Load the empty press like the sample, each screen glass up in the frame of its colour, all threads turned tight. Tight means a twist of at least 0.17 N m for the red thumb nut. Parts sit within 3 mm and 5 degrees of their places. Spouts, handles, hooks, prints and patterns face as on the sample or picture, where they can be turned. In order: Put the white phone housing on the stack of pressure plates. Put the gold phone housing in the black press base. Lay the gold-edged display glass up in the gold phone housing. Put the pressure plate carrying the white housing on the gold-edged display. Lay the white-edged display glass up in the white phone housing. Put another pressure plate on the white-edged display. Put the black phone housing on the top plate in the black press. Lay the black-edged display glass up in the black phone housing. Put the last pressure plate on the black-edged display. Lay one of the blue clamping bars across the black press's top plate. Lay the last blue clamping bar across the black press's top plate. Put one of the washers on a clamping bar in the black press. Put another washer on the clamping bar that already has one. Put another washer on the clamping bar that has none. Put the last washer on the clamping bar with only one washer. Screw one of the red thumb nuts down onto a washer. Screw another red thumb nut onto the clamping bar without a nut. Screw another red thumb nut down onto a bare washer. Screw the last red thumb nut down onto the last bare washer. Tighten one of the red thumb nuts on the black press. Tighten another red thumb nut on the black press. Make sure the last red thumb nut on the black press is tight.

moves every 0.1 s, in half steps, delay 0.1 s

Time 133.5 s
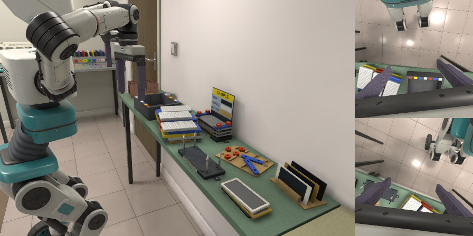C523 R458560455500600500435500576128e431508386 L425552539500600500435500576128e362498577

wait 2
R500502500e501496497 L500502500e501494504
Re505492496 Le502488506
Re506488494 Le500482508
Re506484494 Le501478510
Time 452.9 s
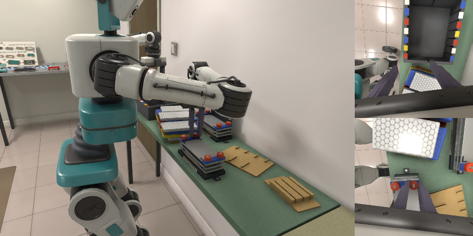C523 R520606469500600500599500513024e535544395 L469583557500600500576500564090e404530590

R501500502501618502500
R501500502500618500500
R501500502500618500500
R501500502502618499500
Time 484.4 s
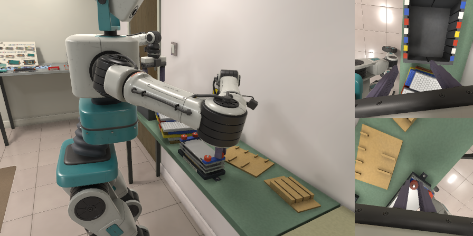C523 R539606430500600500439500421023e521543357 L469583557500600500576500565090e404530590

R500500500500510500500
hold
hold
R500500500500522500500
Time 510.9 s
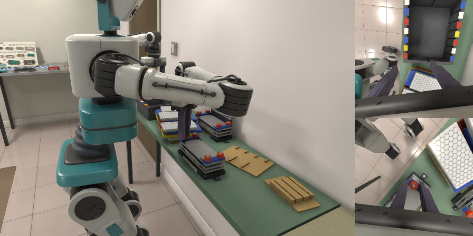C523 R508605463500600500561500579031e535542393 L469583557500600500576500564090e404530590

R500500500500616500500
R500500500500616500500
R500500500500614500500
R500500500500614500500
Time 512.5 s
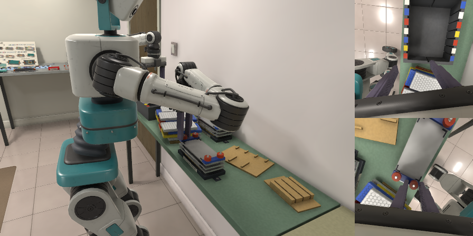C523 R508605463500600500425500434031e533551393 L469583557500600500576500564090e404530590

hold
hold
R500500500500500500500
hold
R500500500500500500493
R500500500500500500504
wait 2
R500500500500468500500
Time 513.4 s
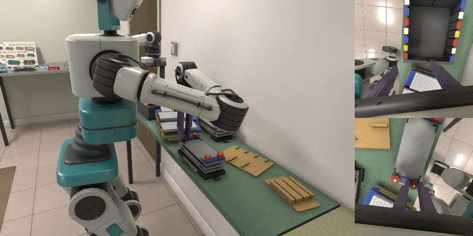C523 R508605463500600500418500442024e533552393 L469583557500600500576500564090e404530590

R500500500500432500500
R500500500500408500500
R500500500500392500500
R500500500500384500500
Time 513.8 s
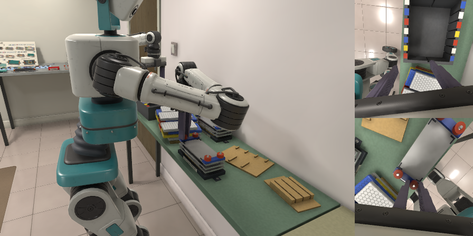C523 R508605463500600500450500413024e533550393 L469583557500600500576500564090e404530590

R500500500500384500500
R500500500500384500500
R500500500500382500500
R500500500500382500500
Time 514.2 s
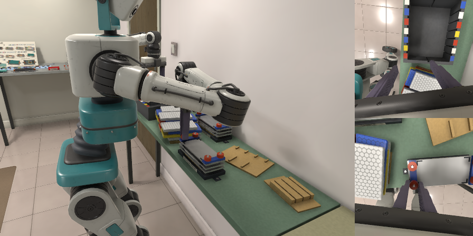C523 R508605463500600500534500406024e534548393 L469583557500600500576500564090e404530590

R500500500500384500500
R501500502500384500500
R501500502500382500500
R501500502500382500500
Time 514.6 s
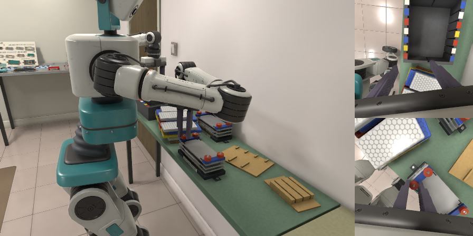C523 R508605463500600500594500466024e534545393 L469583557500600500576500564090e404530590

R500500500500382500500e502484499
R500500500500382500500
R500500500500384500500
R500500500500384500500
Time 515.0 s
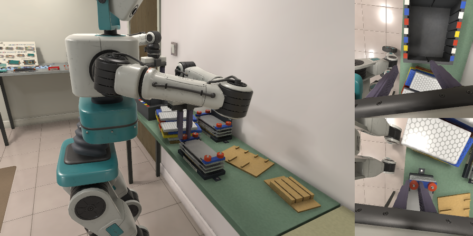C523 R508605463500600500586500551024e535542393 L469583557500600500576500564090e404530590

R498500501500382500500
R498500501500382500500
R498500501500384500500
R498500501500384500500
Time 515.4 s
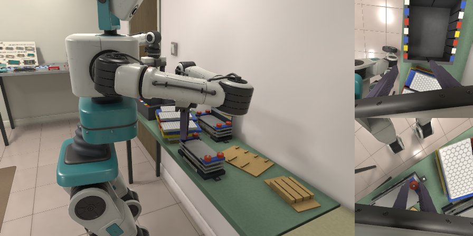C523 R508605463500600500516500599024e535541392 L469583557500600500576500564090e404530590

R500500500500382500500
R500500500500382500500
R500500500500382500500
R500500500500382500500
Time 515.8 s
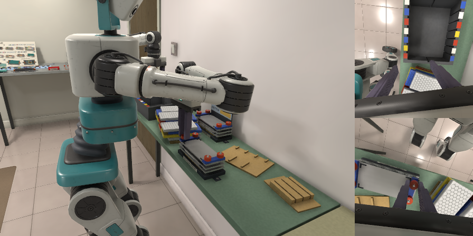C523 R508605463500600500434500575024e535539392 L469583557500600500576500564090e404530590

R500500500500386500510
R500500500500400500507
R500500500500420500500
hold
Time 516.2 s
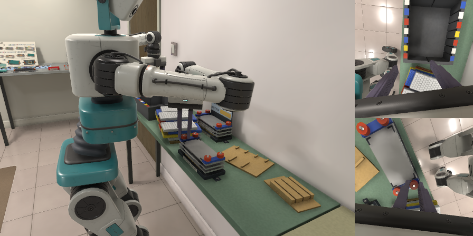C523 R508605463500600500400500502026e535538393 L469583557500600500576500564090e404530590

R500500500500500500500
R500500500500538500500e499494504
R500500500500566500500
R500500500500590500500
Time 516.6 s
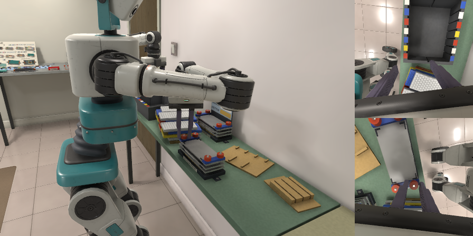C523 R508605463500600500400500497031e535537393 L469583557500600500576500564090e404530590

R500500500500606500500
R500500500500614500500
R500500500500616500500
R500500500500616500500
